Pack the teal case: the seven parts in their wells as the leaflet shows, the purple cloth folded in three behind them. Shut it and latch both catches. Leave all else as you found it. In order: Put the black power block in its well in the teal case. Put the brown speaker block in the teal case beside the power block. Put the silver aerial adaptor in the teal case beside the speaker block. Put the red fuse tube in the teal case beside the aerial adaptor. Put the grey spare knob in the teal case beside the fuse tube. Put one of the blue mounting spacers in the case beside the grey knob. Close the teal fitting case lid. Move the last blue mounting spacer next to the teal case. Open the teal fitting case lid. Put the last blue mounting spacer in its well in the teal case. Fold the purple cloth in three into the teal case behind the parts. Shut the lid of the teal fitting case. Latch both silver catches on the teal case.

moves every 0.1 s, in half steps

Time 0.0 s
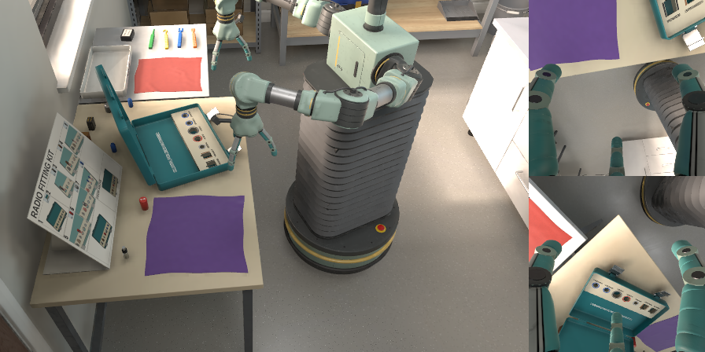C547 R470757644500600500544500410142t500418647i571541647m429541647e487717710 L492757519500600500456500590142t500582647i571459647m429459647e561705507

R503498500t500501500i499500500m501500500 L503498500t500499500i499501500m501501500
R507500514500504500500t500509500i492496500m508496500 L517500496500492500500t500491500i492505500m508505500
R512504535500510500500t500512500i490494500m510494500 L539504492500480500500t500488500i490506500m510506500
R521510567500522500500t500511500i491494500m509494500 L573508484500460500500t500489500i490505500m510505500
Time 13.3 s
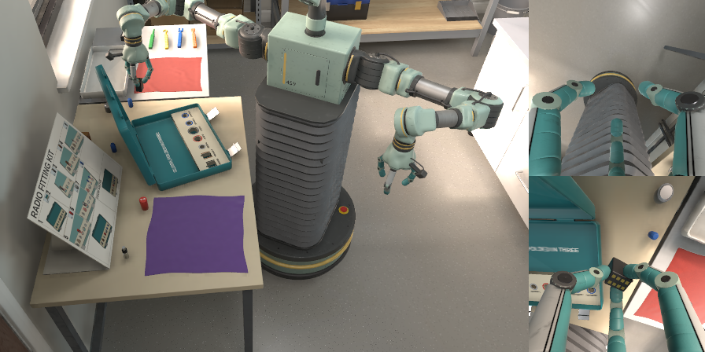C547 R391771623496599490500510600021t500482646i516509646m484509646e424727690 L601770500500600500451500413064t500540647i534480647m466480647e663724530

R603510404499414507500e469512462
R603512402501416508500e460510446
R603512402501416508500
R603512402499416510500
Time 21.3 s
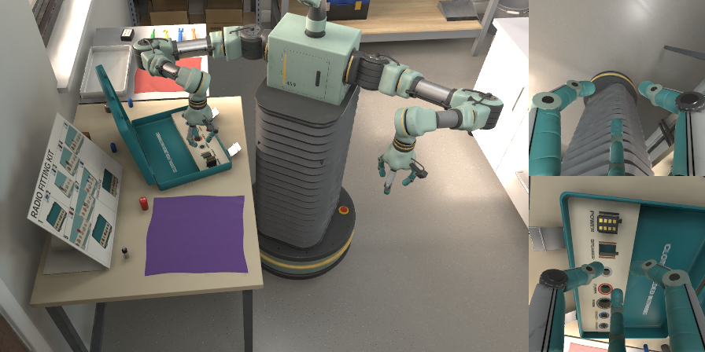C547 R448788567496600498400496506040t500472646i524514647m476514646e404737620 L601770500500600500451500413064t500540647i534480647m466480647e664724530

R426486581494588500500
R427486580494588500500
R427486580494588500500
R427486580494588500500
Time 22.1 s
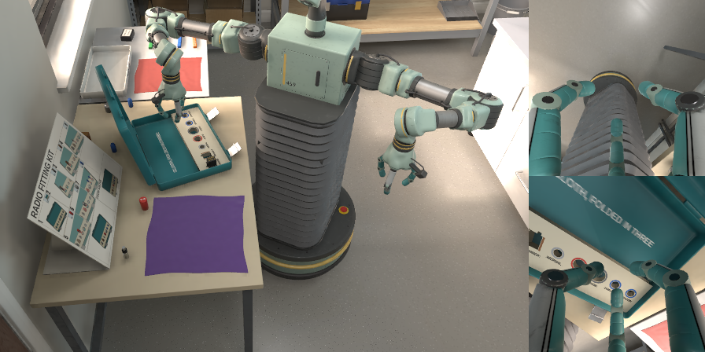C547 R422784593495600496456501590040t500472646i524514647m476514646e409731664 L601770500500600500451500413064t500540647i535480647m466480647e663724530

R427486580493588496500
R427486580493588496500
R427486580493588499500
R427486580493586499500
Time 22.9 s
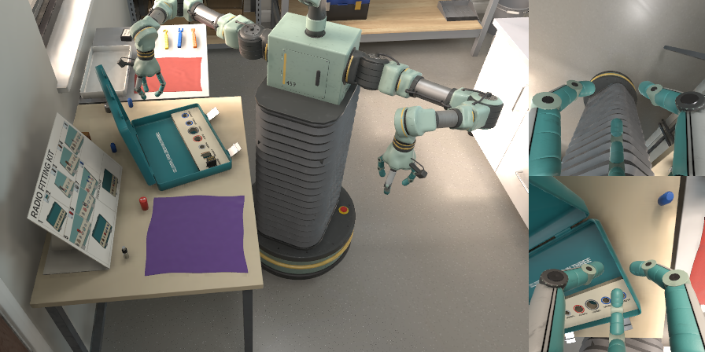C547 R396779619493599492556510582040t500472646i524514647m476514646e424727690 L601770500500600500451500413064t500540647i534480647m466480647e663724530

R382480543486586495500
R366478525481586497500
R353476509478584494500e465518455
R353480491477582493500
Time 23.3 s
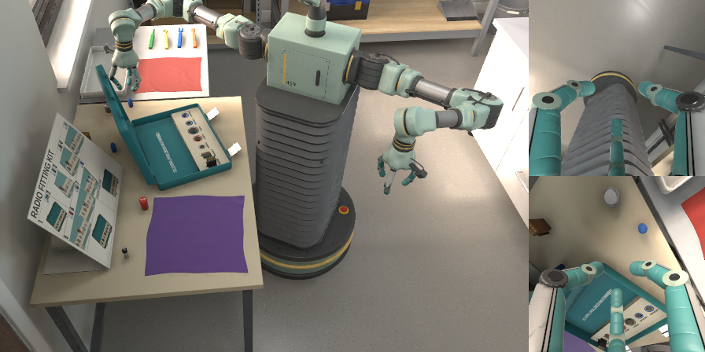C547 R377777625491599487586514549040t500472646i524514647m476514646e422728688 L601770500500600500451500413064t500540647i534480647m466480647e663724530

R364488473477582490500
R387496456477582487500
R410506439476584482500
R433514425476584479500
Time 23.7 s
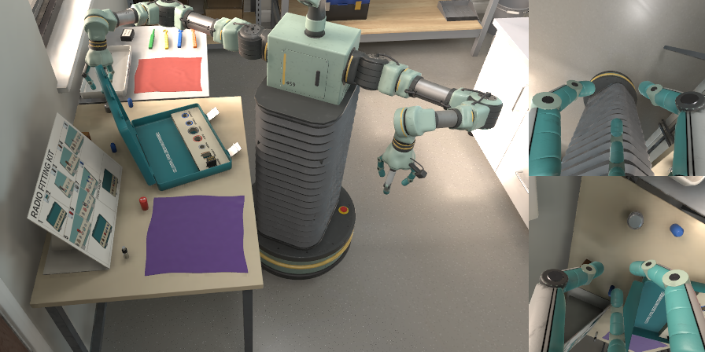C547 R355775620491597478600510500040t500472646i524514647m476514646e413730675 L601770500500600500451500413064t500540647i534480647m466480647e663724530

R454522414477582474500
R466526406480582471500
R473530404480582469500
R474536405482578468500
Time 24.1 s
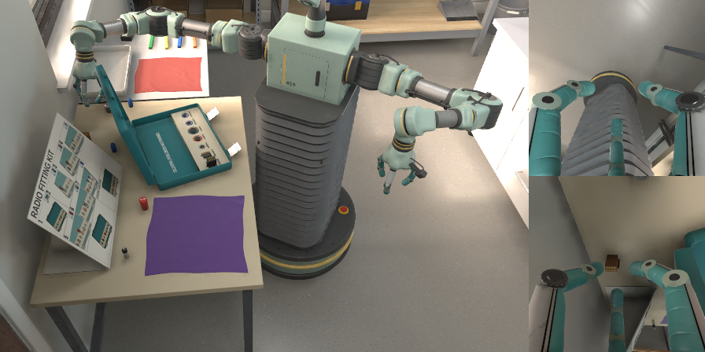C547 R346779605493595470588491453040t500472646i524514647m476514646e407732660 L601770500500600500451500413064t500540647i534480647m466480647e663724530

R477542411482574468500
R483548426487558475500
R490554448490538484500
R495546472
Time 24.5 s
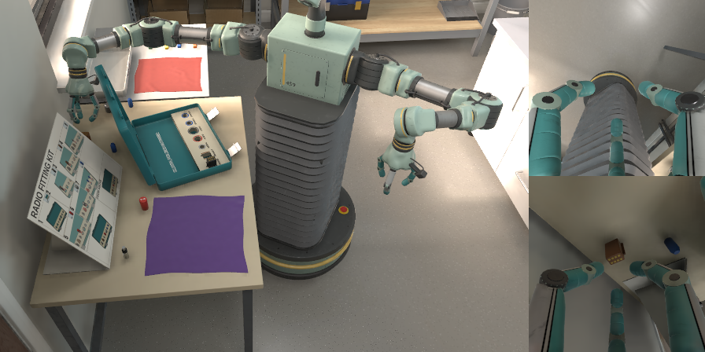C547 R342787590496593463559473424040t500472646i524514647m476514646e404735648 L601770500500600500451500413064t500540647i534480647m466480647e663724530

R501526490499506499500
R501508499
hold
hold
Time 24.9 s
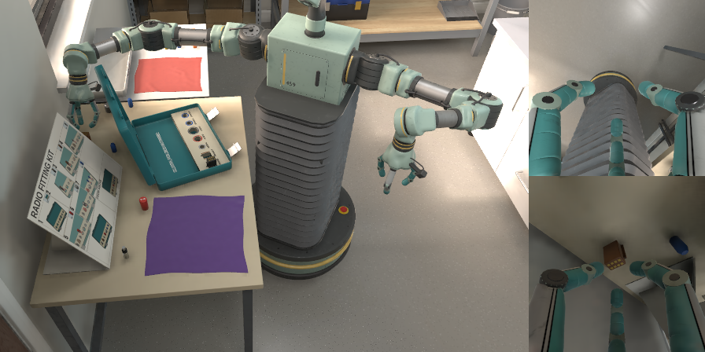C547 R342792588496593462555471422040t500472646i524514647m476514646e404736646 L601770500500600500451500413064t500540647i534480647m466480647e664724530

hold
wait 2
R504494501
R506494500
hold
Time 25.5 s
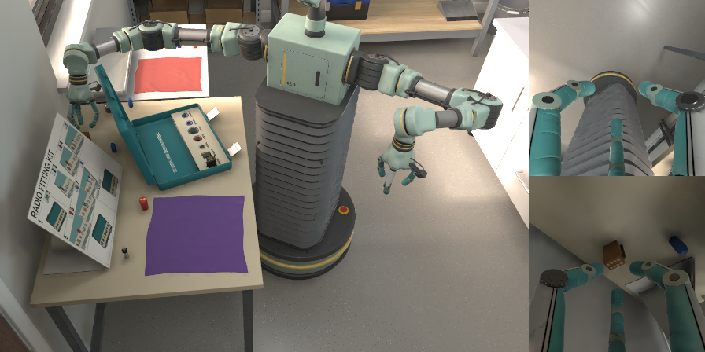C547 R342792587496593463555471422040t500472646i524514647m476514646e404736646 L601770500500600500451500413064t500540647i535480647m466480647e663724530

hold
hold
R501520499t500496500i504502499m496502500
R501542493500502497500
R502560489i503502500
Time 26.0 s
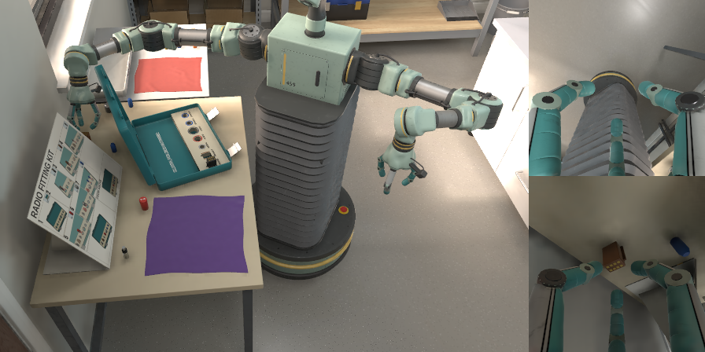C547 R342795587496593463555471422045t500469646i526515646m473515646e404737646 L601770500500600500451500413064t500540647i534480647m466480647e663724530

R502558489
R502540494
hold
hold
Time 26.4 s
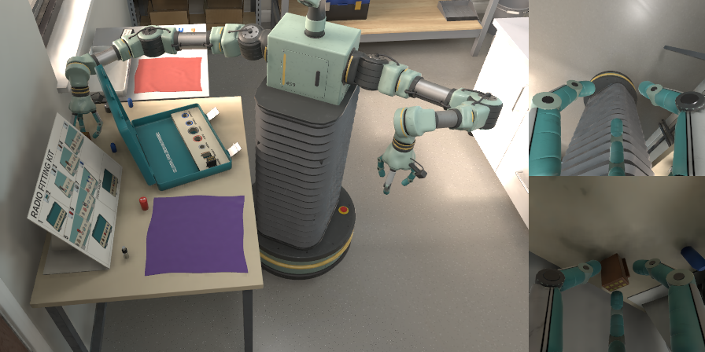C547 R342803585497593463554470422048t500468646i528516647m472516646e404740643 L601770500500600500451500413064t500540647i534480647m466480647e663724530

hold
hold
R503496500t500504500i496498500m503498500
R501496499501498501500m504498500
Rt500504500i496497500m504498500
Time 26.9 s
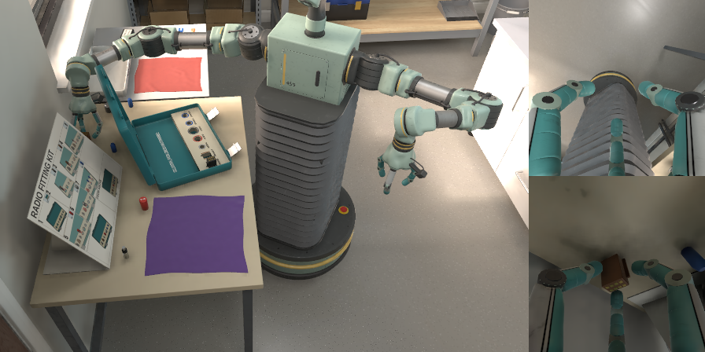C547 R342803585497593463554470422043t500471646i525515647m474515646e404740643 L601770500500600500451500413064t500540647i534480647m466480647e663724530

Rt500504500i496497500m504498500
Rt500504500i496497500m504498500
Rt500504500i495498500m504498500
Rt500504500i495498500m504498500
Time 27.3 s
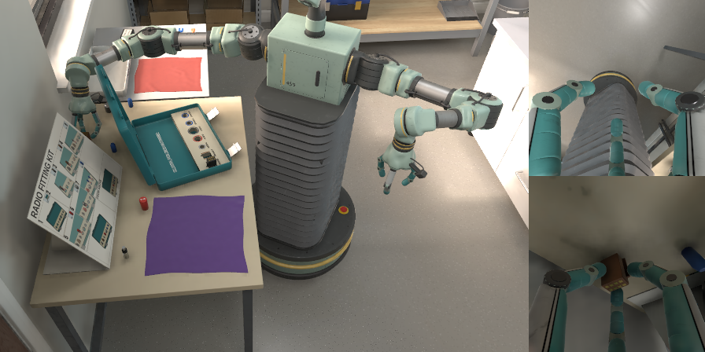C547 R342803585497593463555471422032t500476646i521511647m479513646e404740642 L601770500500600500451500413064t500540647i534480647m466480647e663724530

Rt500504500i495498500m504497500
Rt500504500i495497500m504497500
R504492501t500501500i498498499m502499499
R503474505t500505498i493496496m507496496
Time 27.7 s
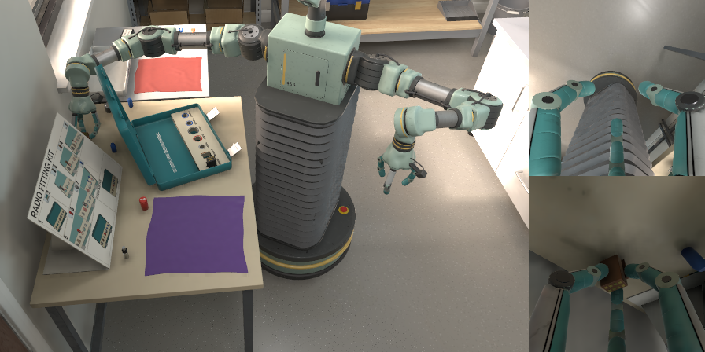C547 R342803585497593463555471422027t500479647i517510647m481511647e404740643 L601770500500600500451500413064t500540647i534480647m466480647e663724530

R505452512t500509495i488493493m513493493
R505424531502492504500t500509496i490495495m511493495
R509410553507480507500t500507497i492497497
R511434584516458512500m509494496
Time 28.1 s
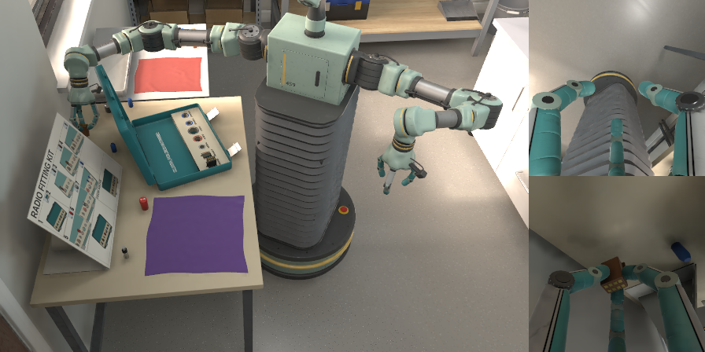C547 R342795588497593464557472423021t500481646i514508645m483511645e404736647 L601770500500600500451500413064t500540647i535480647m466480647e663724530

R518472607522438514500
R533496620524424516500t500508497i491496496m511492495
R550494622521420513500
R571480622518418510500i491497496
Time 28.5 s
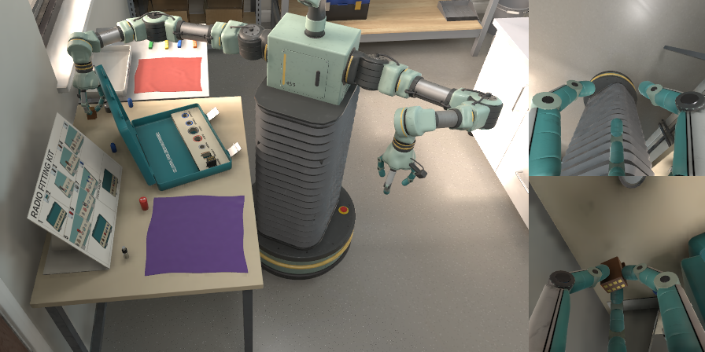C547 R347790608500597476586487450021t500481646i514507645m483510646e407733659 L601770500500600500451500413064t500540647i535480647m466480647e663724530

R588468618515416508500t500508496e542482612
R597464610512416505500t500510496i490496495m512492494e548486606
R600466599510416501500t500511495i488495494m514491493
R597476580511416496500
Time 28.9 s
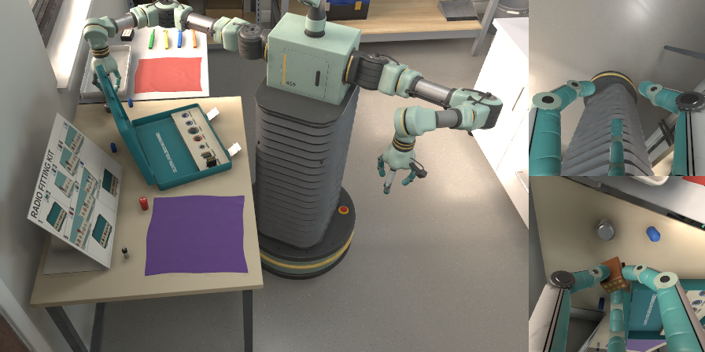C547 R362785628506599485600494496021t500481646i514508645m483510646e415730678 L601769500500600500451500413064t500540647i534480647m466480647e663724530

R592484562511414494500m514490492
R586496539511414491500
R582504519509416487500
R579514501509418484500e498486496
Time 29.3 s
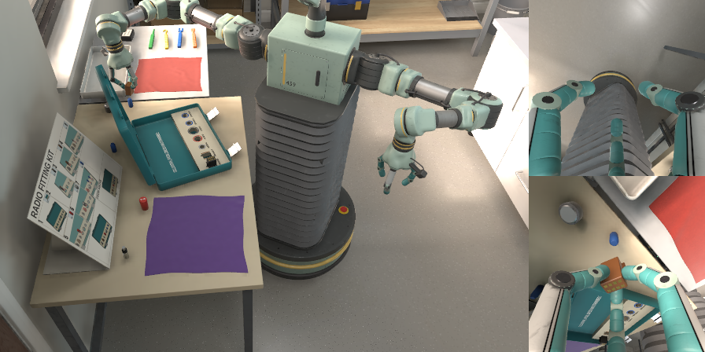C547 R375784636513599495592490538021t500481646i514507645m483510645e420726686 L601770500500600500451500413064t500540647i534480647m466480647e663724530

R576520490509418481500e492494488
R576524484507418477500e486500480
R573526481506420476500
R568540483504428474500
